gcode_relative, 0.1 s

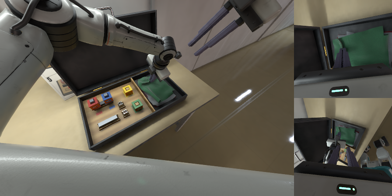R 499 -127 1092, 10 51 -85, -72 -55 -42, 30. L 580 21 849, 35 19 -92, -71 -59 -39, 2. Base. Head 6 54. Camera 142 7 1267, 58 6 -81, 10 -100 0

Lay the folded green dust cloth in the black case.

T2 G91 G1 X0.5 Y0.3 Z-0.7 A-1.1 B1.8 C-0.1 S0.0
